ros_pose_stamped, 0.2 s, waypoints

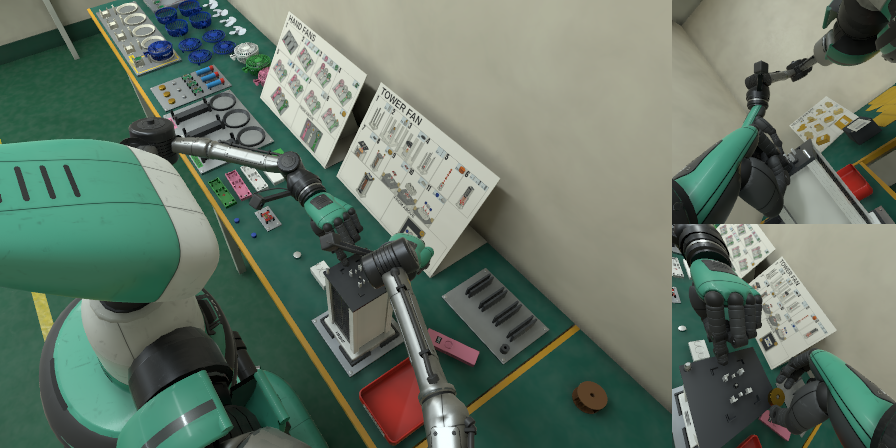R 433 -90 251, -1 -1 -100, 84 54 -1, 31, tips 15 23 124, 23 68 126, 6 68 126, -10 40 63, -22 40 58. L 379 0 239, 1 -71 -70, 2 70 -71, 0, tips 21 -44 80, 17 -50 125, 6 -43 75, -10 -40 66, -22 -39 60. Base. Camera 117 -419 985, 31 53 -79, 83 -55 -4
right_pose: {position: {x: 0.4329, y: -0.0898, z: 0.2509}, orientation: {x: -0.478, y: -0.878, z: 0.006, w: 0.000}}
right_gripper: {position: 0.0305}
right_thumb: {thumb_x: 0.0146, thumb_y: 0.0228, thumb_z: 0.1245}
right_index: {index_x: 0.0234, index_y: 0.0685, index_z: 0.1258}
right_middle: {middle_x: 0.0058, middle_y: 0.0682, middle_z: 0.1255}
right_ring: {ring_x: -0.0101, ring_y: 0.0399, ring_z: 0.0630}
right_little: {little_x: -0.0220, little_y: 0.0400, little_z: 0.0577}
left_pose: {position: {x: 0.3786, y: 0.0003, z: 0.2393}, orientation: {x: 0.006, y: 0.923, z: -0.385, w: 0.007}}
left_gripper: {position: 0.0000}
left_thumb: {thumb_x: 0.0214, thumb_y: -0.0443, thumb_z: 0.0804}
left_index: {index_x: 0.0167, index_y: -0.0504, index_z: 0.1252}
left_middle: {middle_x: 0.0061, middle_y: -0.0434, middle_z: 0.0747}
left_ring: {ring_x: -0.0097, ring_y: -0.0404, ring_z: 0.0662}
left_little: {little_x: -0.0220, little_y: -0.0389, little_z: 0.0599}
base: {forward: 0.0000, left: 0.0000, turn_left: 0.000}

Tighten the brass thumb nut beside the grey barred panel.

right_pose: {position: {x: 0.4331, y: -0.0889, z: 0.2501}, orientation: {x: -0.308, y: -0.951, z: 0.001, w: -0.001}}
right_gripper: {position: 0.0284}
right_thumb: {thumb_x: 0.0146, thumb_y: 0.0243, thumb_z: 0.1244}
right_index: {index_x: 0.0243, index_y: 0.0687, index_z: 0.1258}
right_middle: {middle_x: 0.0053, middle_y: 0.0683, middle_z: 0.1256}
right_ring: {ring_x: -0.0101, ring_y: 0.0399, ring_z: 0.0650}
right_little: {little_x: -0.0217, little_y: 0.0397, little_z: 0.0593}
left_pose: {position: {x: 0.3796, y: -0.0021, z: 0.2340}, orientation: {x: 0.004, y: 0.924, z: -0.382, w: 0.005}}
left_thumb: {thumb_x: 0.0215, thumb_y: -0.0441, thumb_z: 0.0802}
left_index: {index_x: 0.0159, index_y: -0.0527, index_z: 0.1249}
left_middle: {middle_x: 0.0062, middle_y: -0.0431, middle_z: 0.0754}
left_ring: {ring_x: -0.0095, ring_y: -0.0399, ring_z: 0.0667}
left_little: {little_x: -0.0218, little_y: -0.0380, little_z: 0.0601}
base: {forward: 0.0004, left: -0.0008, turn_left: 0.000}
